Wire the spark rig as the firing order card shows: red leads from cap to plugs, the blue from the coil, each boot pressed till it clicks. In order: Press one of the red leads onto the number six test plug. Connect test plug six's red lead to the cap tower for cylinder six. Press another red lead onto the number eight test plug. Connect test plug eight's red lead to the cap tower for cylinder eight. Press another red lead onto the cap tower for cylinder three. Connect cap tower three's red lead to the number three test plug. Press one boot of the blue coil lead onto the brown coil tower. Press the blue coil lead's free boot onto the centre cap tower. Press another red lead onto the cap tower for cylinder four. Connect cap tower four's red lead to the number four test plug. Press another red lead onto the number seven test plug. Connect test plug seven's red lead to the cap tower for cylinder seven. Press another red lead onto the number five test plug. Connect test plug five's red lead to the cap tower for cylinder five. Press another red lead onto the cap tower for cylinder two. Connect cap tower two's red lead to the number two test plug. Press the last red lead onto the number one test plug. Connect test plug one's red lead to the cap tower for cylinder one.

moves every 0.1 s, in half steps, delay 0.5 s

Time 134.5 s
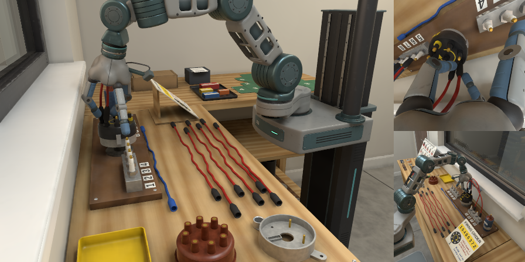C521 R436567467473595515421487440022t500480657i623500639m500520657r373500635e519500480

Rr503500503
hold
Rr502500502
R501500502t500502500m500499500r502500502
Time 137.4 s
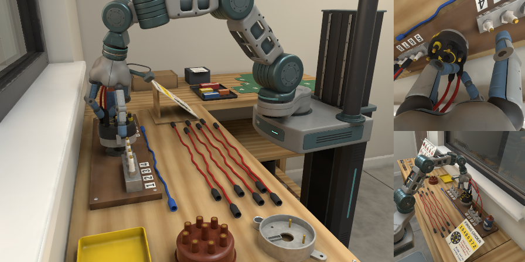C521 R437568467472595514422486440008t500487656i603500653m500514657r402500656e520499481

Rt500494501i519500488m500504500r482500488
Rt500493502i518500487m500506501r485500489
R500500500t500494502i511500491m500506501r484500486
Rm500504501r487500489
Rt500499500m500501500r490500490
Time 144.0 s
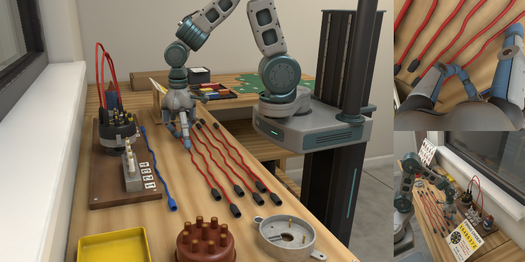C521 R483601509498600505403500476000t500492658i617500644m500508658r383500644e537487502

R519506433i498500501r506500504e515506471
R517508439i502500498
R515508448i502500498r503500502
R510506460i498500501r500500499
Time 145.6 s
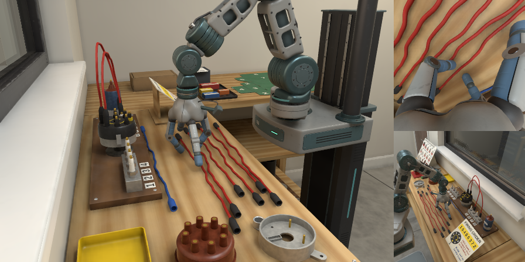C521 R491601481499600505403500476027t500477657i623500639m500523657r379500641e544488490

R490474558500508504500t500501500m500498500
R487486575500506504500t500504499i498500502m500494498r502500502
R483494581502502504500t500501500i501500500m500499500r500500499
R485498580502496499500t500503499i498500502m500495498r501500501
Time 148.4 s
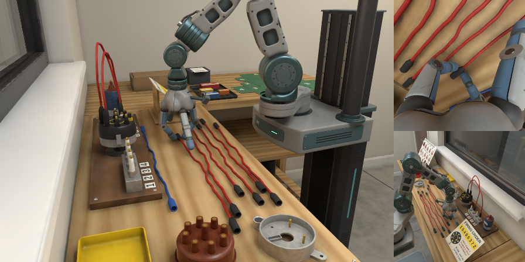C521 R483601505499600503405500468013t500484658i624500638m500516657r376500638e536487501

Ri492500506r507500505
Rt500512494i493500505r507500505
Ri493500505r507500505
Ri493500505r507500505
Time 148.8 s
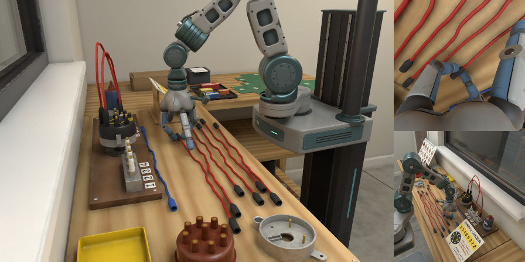C521 R483601505499600503405500468010t500486657i623500639m500515657r378500640e536487501

Ri493500505r507500505
R503500501i493500504r507500504
R498498501i494500504r506500504
R490498498
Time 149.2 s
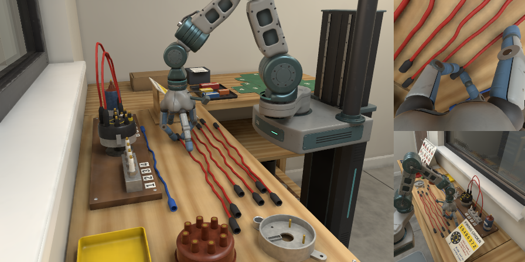C521 R483601505499600503405500468009t500487656i614500647m500515656r387500647e536487501

R485500496t500512493i494500503r504500502
R484500494i497500502r500500499
R487500495t500510494i499500500m500483490r497500498
Rt500504497i507500495m500491495r488500493
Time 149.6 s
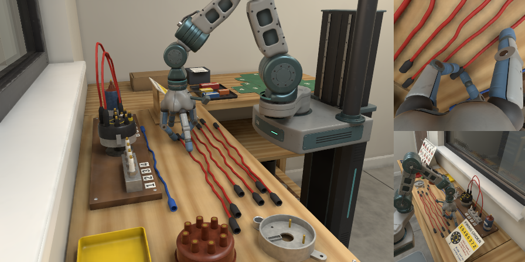C521 R483601505499600503405500468009t500487656i609500650m500515656r395500652e537487501

Rt500496501i514500489m500502500r483500489
Rt500494501i514500490m500505501r483500487
Rt500494501i511500491m500506501r488500490
Rm500504501
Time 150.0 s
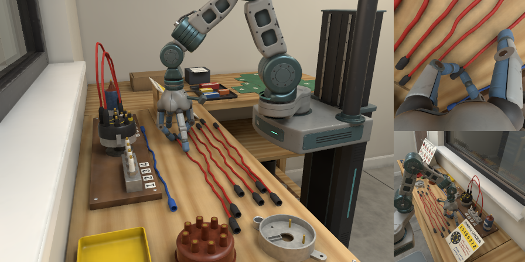C521 R480601504499600503405500468009t500487656i607500651m500515656r398500654e535488501

Rt500499500
R500504500
Rt500504500m500495500
hold
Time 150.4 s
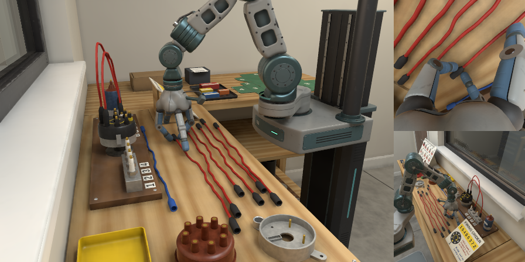C521 R480601504499600503405500468017t500482657i620500641m500518657r380500642e534488501

Rt500504500
Rt500505500m500495500
hold
Rt500502499m500496498
Rt500506496i498500502m500488494r502500502
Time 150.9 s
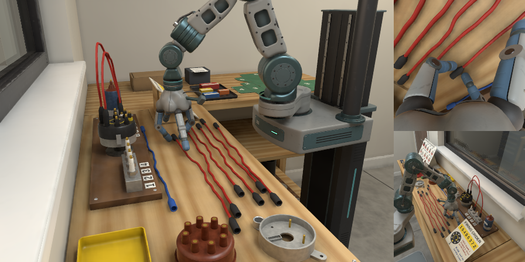C521 R479601504499600503405500468020t500480657i624500638m500519657r376500638e534488500

Rt500511493i494500505m500481489r506500505
Rt500513493i493500506m500480488r507500506
Ri493500506m500480488r507500506
Ri493500505r507500505
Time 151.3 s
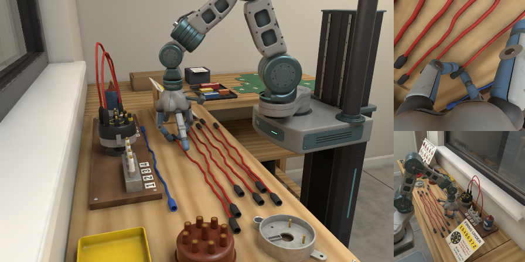C521 R479601504499600503405500468012t500485658i624500638m500515658r376500638e534488500

Ri493500505r507500505
Ri493500505r507500505
R503490501i493500505r507500505
R503468501i493500505r507500504
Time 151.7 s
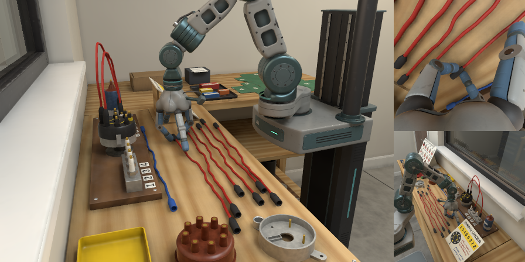C521 R479601504499600503405500468009t500486656i619500642m500514657r381500643e534488501

R501440502501500502500i496500502r503500502
R503416505502502504500i499500500r502500501
R505406511500518509500i501500499r503500501
R510406517499542521500i497500501r502500501
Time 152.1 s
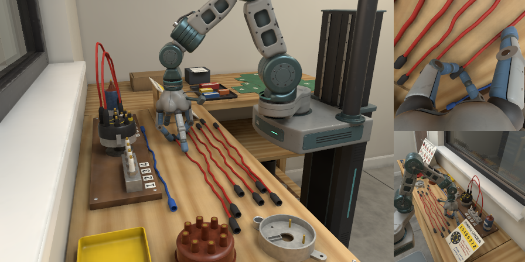C521 R479601504499600503405500468009t500486656i611500649m500514657r389500649e534488500

R513414518498556528500i495500503r503500501
R514430511496558529500i495500503r504500502
R508444498493556528500i496500502
R504452485490552529500i498500501r504500502
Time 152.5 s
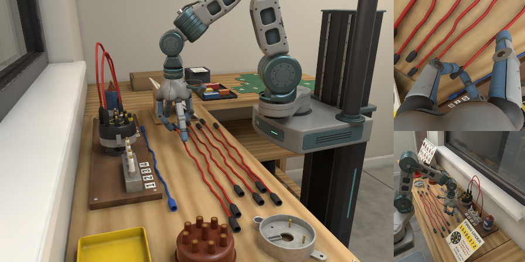C521 R480589504497600504405499469009t500486656i605500652m500514657r395500652e542485500

R501460471485550534500
R501472460481548535500
R498484450477546535500e558502492
R496492446473542535500
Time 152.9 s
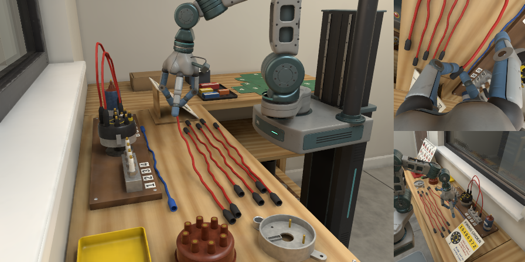C521 R482571507481598505402481504009t500486656i601500654m500514657r399500654e562483499

R498496445469540533500
R496496449465538532500
R495498447461534534500
R497498444458530533500e526496499
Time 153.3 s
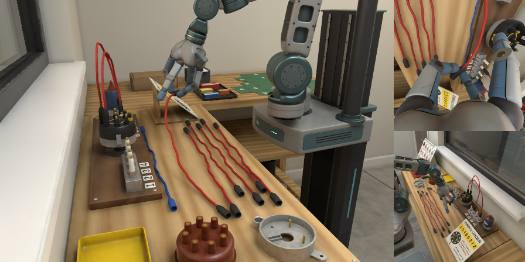C521 R482563502460592506418461542009t500486656i600500655m500514657r402500656e577484498

R497498442455526530500e517492494
R497498437450524530500e506494495
R492498428448518529500e495498494
R489498417447508528500
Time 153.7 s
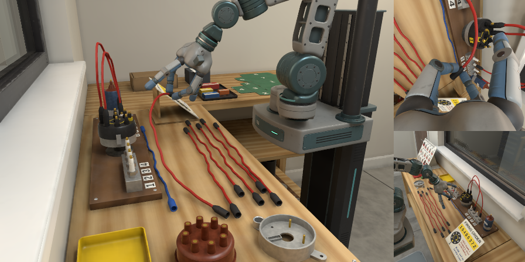C521 R480561490440580502446458573009t500486656i600500655m500514657r402500656e586484497

R477504411457500525500
R459514413475496517500
R444522429489494510500e426520460
R436528453
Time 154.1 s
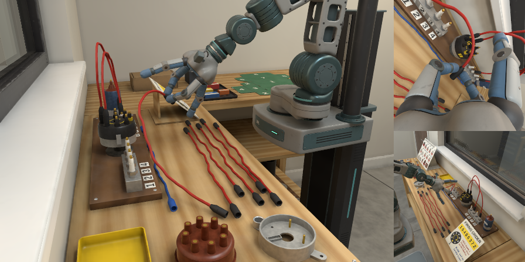C521 R479560478423563493471476593009t500486656i600500655m500514657r402500656e590483497

R434532474
R429532481
R439530485
R455522488
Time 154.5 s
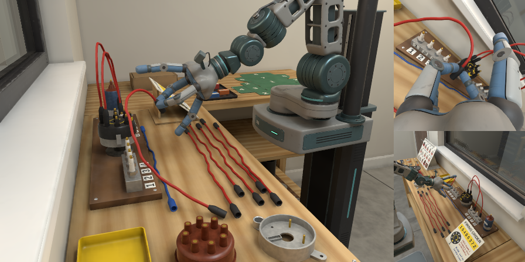C521 R474560459413545478476500597009t500486656i600500655m500514657r402500656e581484493

R470514492
hold
hold
R501500502
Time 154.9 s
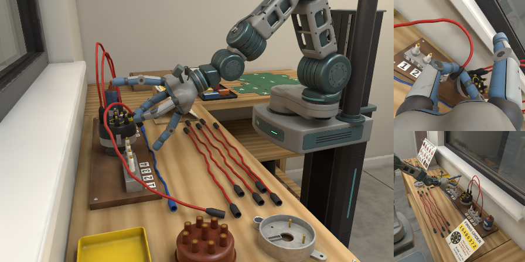C521 R459566451413543476474501597009t500486656i600500655m500514657r402500656e565489485

hold
R498500501498500501500
R500500500
hold
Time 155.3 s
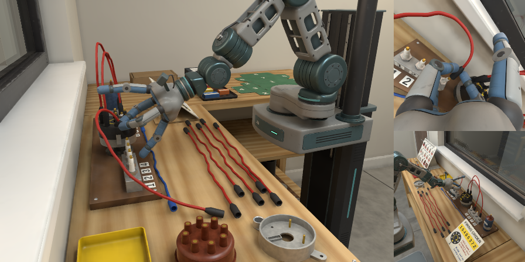C521 R453570450413543476474501597009t500486656i600500655m500514657r402500656e558492483

R500506500497500499500
R501512502496502500500
R499516503
R500516500
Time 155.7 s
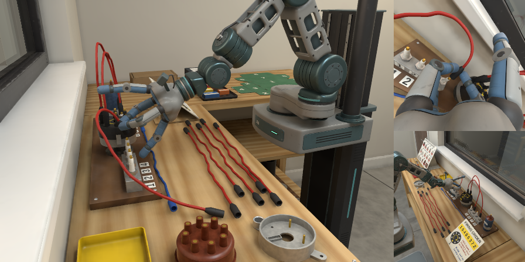C521 R453570450413542476474501597009t500486656i600500655m500514657r402500656e558492483

R500514500
R503514501
R500510500
R500508500500500496500
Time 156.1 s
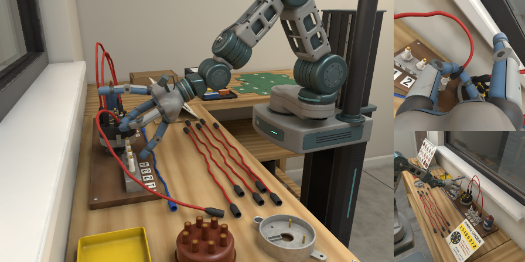C521 R453571450413542476474503597009t500486656i600500655m500514657r402500656e557492483

R497504499507500477500
R495502498512500456500
R495500498515500439500
R495500498519498433500
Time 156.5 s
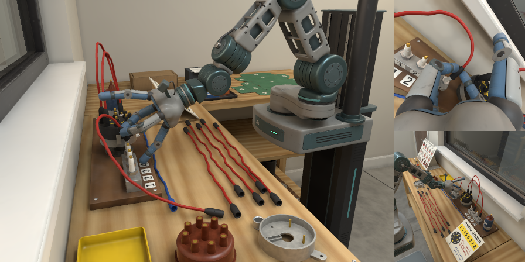C521 R453574450412542476475503597009t500486656i600500655m500514657r402500656e555494482

R495500498515498444500
R497502499511500462500
R504504500502500495500
R510506502493500523500
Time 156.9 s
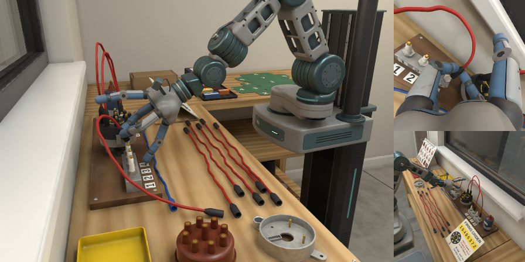C521 R452575450420555478476503597009t500486656i600500655m500514657r402500656e555492483

R516508506487500546500
R518508505483500557500
R518510505486500549500
R512510503491500533500e510518493
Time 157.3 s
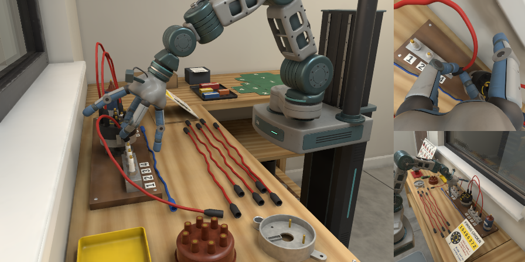C521 R452574450446583485476502597009t500486656i599500655m500514657r402500656e548491483

R505512502495500518500
R505514502
R503514501
hold
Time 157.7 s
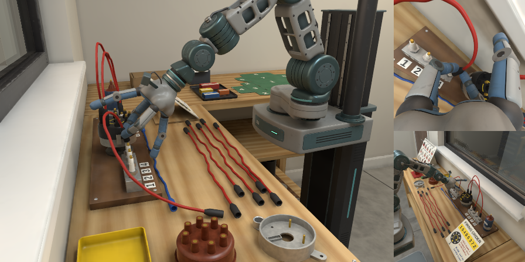C521 R454575450425563479476503597009t500486656i599500655m500514657r402500656e556490484

hold
hold
hold
R498508501504488494500t500506497m500489494r499500500
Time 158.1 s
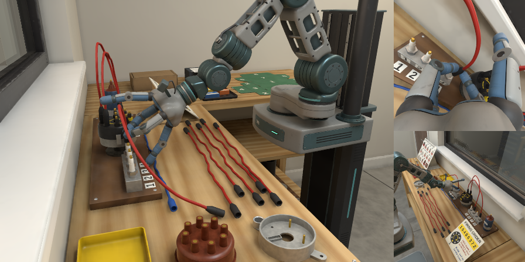C521 R455576450416549476475503597009t500486656i599500655m500514657r403500656e557493483

R496506502508474489500t500499500m500499500r499500500
R493504503511464486500t500498500m500502500r501500500
R493500503510458484500t500497500m500504500r500500499
R492494502510456484500r500500499
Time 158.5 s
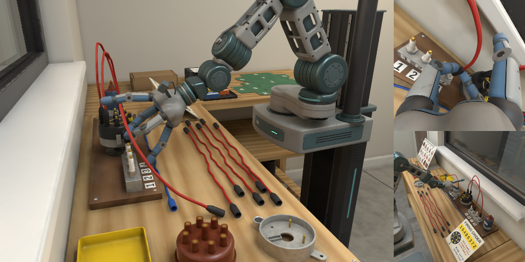C521 R455576450416549477475503597009t500486656i599500655m500514657r404500657e557493483

R492492502510456484500r499500500
R495494503511460486500i507500496m500502500r492500496
R496496502507466488500t500499500i514500491r486500492
R498498501504478494500i518500488r485500491
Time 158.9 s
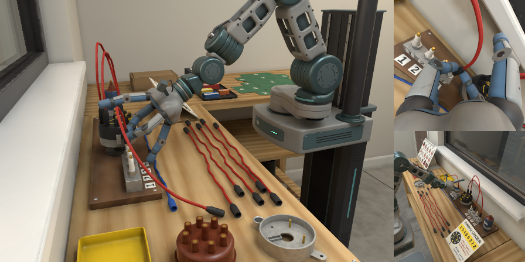C521 R455577450422554469464501593012t500484657i599500655m500514657r404500657e554491487

R499498503501492497500i514500490m500501501r486500491
Ri511500492r489500492
R500500500t500499501i507500494r491500493
Rt500504501i505500496m500495500r491500493
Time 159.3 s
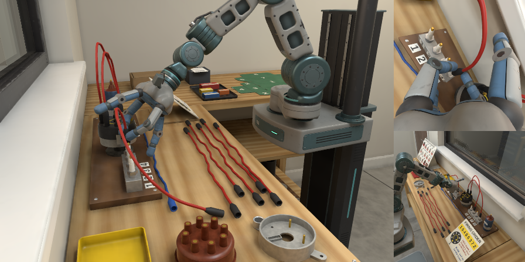C521 R454576450442566452436499576018t500482657i601500655m500518657r402500656e546490493

hold
Rt500506500m500494500
Rt500502499m500499499
Rt500510494i499500501m500485492r502500501
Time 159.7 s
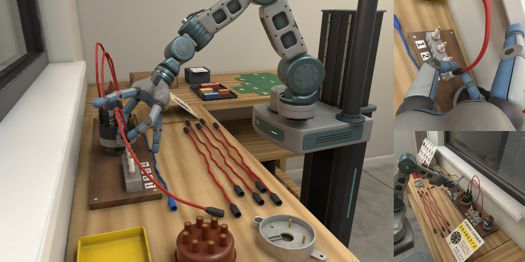C521 R454576450449569448429500570020t500481657i619500642m500520657r385500645e543491495

Rt500519488i496500504m500472481r505500504
Rt500524484i493500506m500464473r507500506
R501494502t500523485i493500506r507500505
R501488502t500522486i493500506r507500505
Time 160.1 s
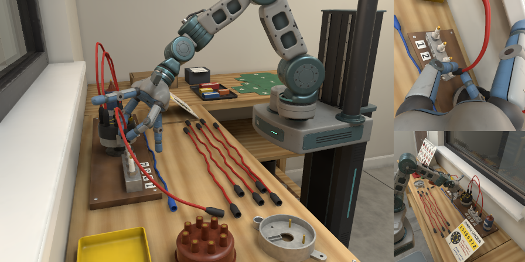C521 R454576450449569448429500570013t500484658i623500639m500516658r376500638e543491495

R501478502i493500505r507500505
R501470502i494500504r507500505
R501464502i495500503r507500505
R504460505i494500504r507500504
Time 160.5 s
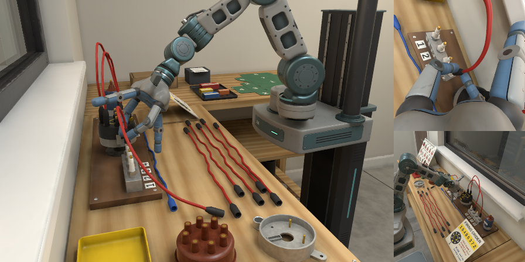C521 R454576450449569448429500570009t500486656i620500642m500514657r380500642e543491495

R525460526i493500504r507500504
R547462548r508500504
R561466564
R569470569i496500502r505500503
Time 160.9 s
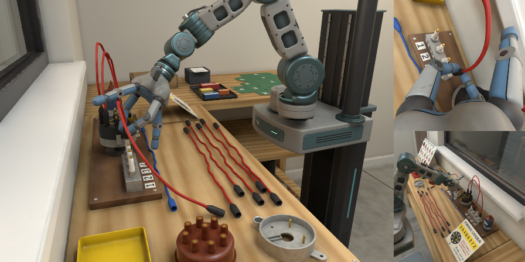C521 R454572451449569448429500570009t500486656i611500648m500514656r389500648e545490495

R571470575
R568470578i496500502r502500501
R539470586503496496500
R505472593505494496500
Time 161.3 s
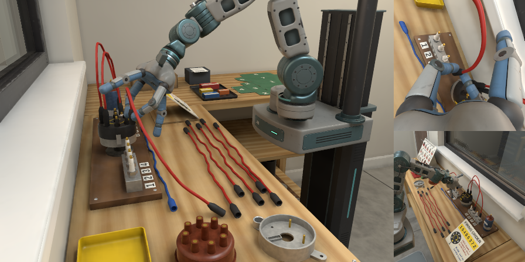C521 R459564456449569448429500570009t500486656i604500653m500514656r397500653e553486497

R481478589503494496500
R474482576501492497500
R476484565499490498500
R475486559497490499500
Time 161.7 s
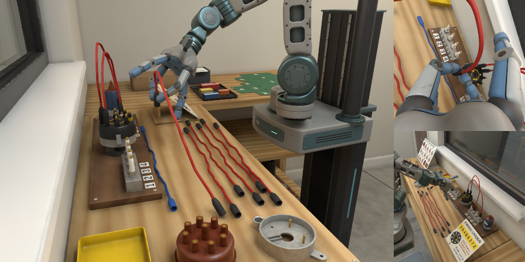C521 R474557471449569449429500571009t500486656i600500655m500514656r402500656e568483497

R476486556495486503500
R478486552493484503500e441516562
R479488550495482503500
R483490544497480504500
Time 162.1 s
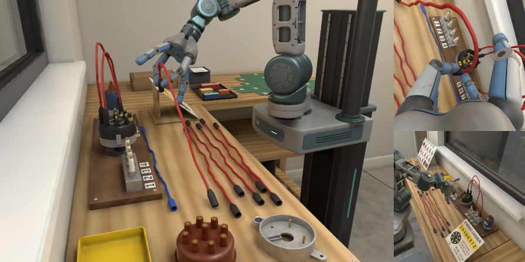C521 R472552489452571448426499567009t500486656i599500655m500514656r402500656e560483501

R479490543499480503500e443502552
R469490546504480503500
R461488552509480505500
R445496533508486503500e452490556
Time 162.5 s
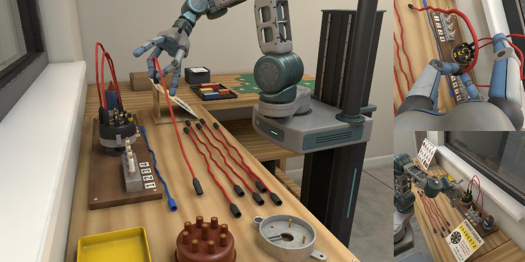C521 R467549501457569442420500560009t500486656i599500655m500514656r402500656e548485512

R425508500503494501500e454498544
R425518467e459506517
R440522444e472508491
R457522434501502502500
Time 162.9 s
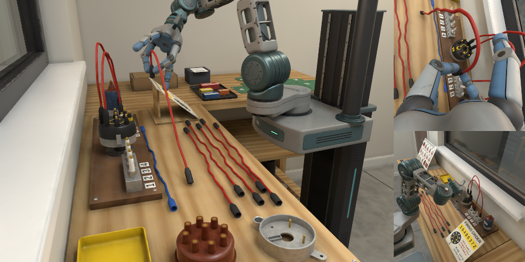C521 R463547510464569436412498548009t500486656i599500655m500514656r402500656e535487524

R466520434
R469520435
R472520436
R472520438
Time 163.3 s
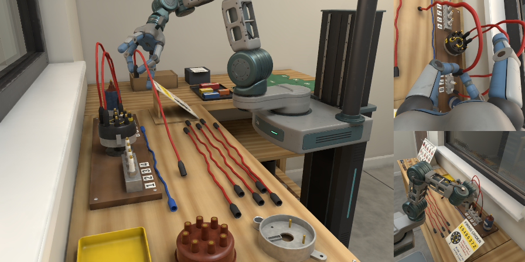C521 R449548512468571437409496541009t500486656i599500655m500514656r402500656e525486533

R474520437
R477520442
R478522449
R484524466
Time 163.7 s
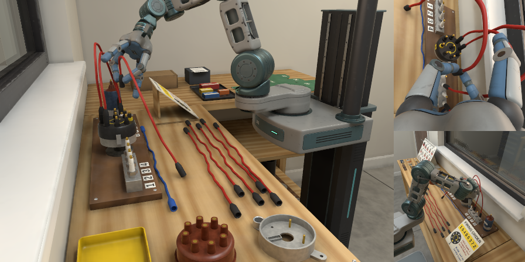C521 R441552498468571437409495541009t500486656i599500655m500514656r402500656e521488528

R491524482
R498516496
R500508500
hold
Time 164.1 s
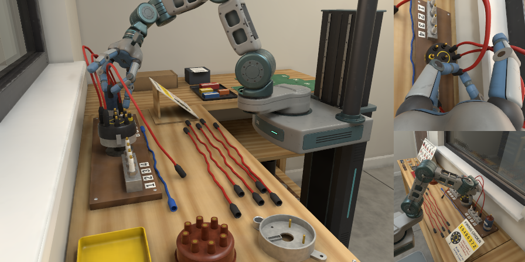C521 R436557485468571437409495541009t500486656i599500655m500514656r402500656e518489523

R500500500
hold
hold
hold
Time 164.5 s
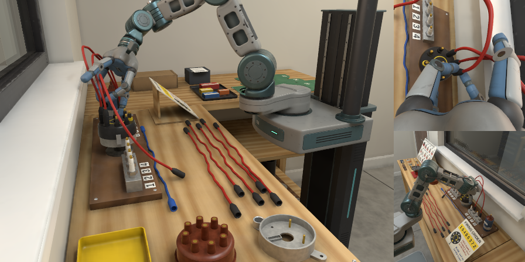C521 R433561481467571437409495541009t500486656i599500655m500514656r402500656e515491521

hold
hold
R500506500
R500512500
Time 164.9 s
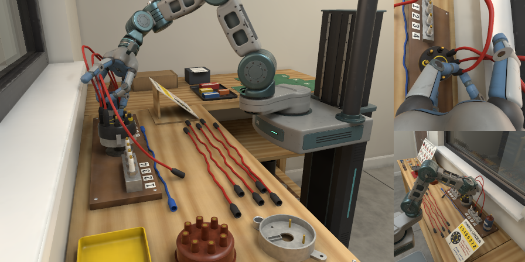C521 R433562481467571437409495542009t500486656i599500655m500514656r402500656e516491521

R500514500
R500512500
R498510501
R499510503
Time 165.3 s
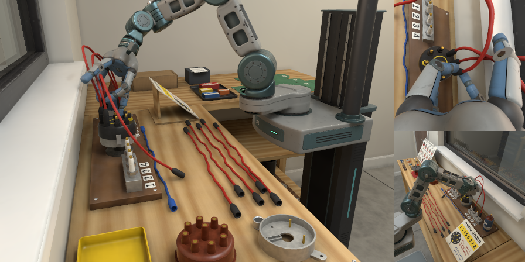C521 R433562481467571437409495542009t500486656i599500655m500514656r402500656e516491521

R499510503
R499508503
hold
hold
